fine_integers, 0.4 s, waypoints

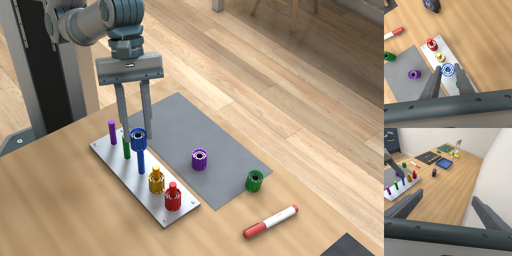R 588 66 340, 34 81 -47, 94 -33 11, 128. L 417 452 129, 40 17 -90, 40 -92 0, 34. Camera 1091 669 839, -71 -11 -70, -17 98 2
58817,6645,34020,-18560,-14103,-12100,12800,41695,45201,12860,-29143,-6113,-6618,3402

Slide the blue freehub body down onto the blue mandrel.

58715,6628,34080,-18543,-14107,-12122,12800,41917,45496,12303,-29099,-6115,-6669,12
